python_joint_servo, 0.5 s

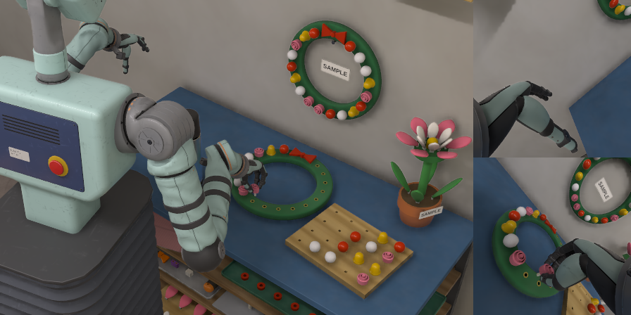R joints -5 18 -12 117 9 -86 65, 396 -301 773, 7 -14 -99, 92 -38 12, 12, tips 13 26 104, 20 51 105, 5 50 105. L joints 36 17 -12 107 41 -97 47, 570 147 970, 25 -5 -97, -95 16 -26, 81, tips 13 10 103, 18 -89 104, 3 -90 105. Torso joints 272. Base. Camera -930 -814 2021, 72 31 -63, 39 -92 0
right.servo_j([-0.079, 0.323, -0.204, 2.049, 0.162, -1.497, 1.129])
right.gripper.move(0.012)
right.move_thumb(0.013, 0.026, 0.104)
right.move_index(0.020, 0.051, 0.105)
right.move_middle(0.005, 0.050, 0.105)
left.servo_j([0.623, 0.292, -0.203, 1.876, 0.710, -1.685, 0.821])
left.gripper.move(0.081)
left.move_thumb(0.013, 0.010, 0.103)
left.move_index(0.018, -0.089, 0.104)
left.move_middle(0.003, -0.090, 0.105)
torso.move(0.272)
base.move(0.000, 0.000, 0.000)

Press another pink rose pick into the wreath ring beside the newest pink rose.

right.servo_j([-0.068, 0.351, -0.244, 2.003, 0.159, -1.441, 1.133])
right.gripper.move(0.000)
right.move_thumb(0.014, 0.044, 0.098)
right.move_index(0.018, 0.042, 0.102)
right.move_middle(0.004, 0.041, 0.101)
